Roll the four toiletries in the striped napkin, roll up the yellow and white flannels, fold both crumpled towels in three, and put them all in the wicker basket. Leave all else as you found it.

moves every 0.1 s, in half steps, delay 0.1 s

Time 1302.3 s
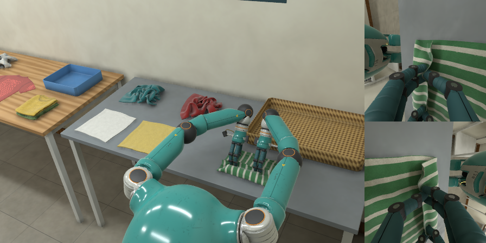C534 R558779556471583451458444429000t500496645i512501646m488503647e578729509 L534778569472583452541556572000t500504645i512495647m488497647e482728566

R502502504509498495500t500499498i500503499m500502498 L503504505507500496500t500500498i500500498m500499498
R503502505512498493500t500496500i500505500m500504500 L505504504511500494500t500503500i500499499m500496499
R503504505514500492500t500486500i500514500m500513500 L505504504513500491500t500513500i500489499m500487499
R503504505516500491500t500492501i500509500m500507500 L503504505515500490500t500508501i500495500m500493500
R503502505518500490500t500487500i500514500m500512500e525480479 L503502505516500491500t500513500i500488500m500487500
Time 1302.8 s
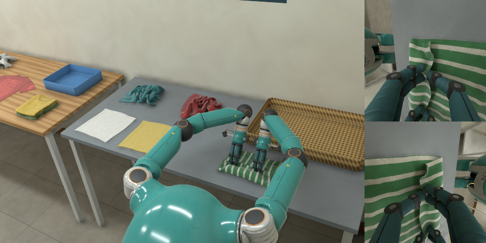C534 R559780557477589460456454423008t500487645i512511646m488511646e583727506 L535779571477589460545546577007t500513645i512489646m488489646e478726569

R503502505518500490500t500496500i500505500m500504500 L503502505518500490500t500504500i500496500m500496500
R502502504518502490500t500494500i500506500m500506500 L503502505518500488500t500506500i500494500m500494500
R502504504518502490500m500504500 L502504504517500489500i500496500m500496500
R502504504518500490500 L502504504518500490500t500503500
R501506502516500491500 L502506504516500491500
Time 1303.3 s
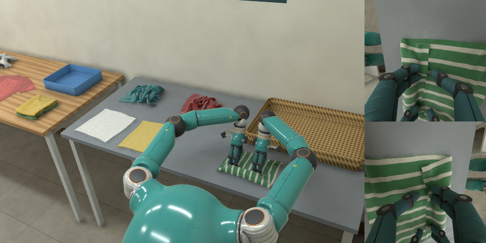C534 R560781559486596476452472417022t500480645i512519646m488519646e590723501 L535780572486596475548529583022t500520646i512481646m488481646e470722572

R501506502512500493500 L501506502512500493500
R501506502509500495500 L501506502509500495500
hold
L500502500
hold
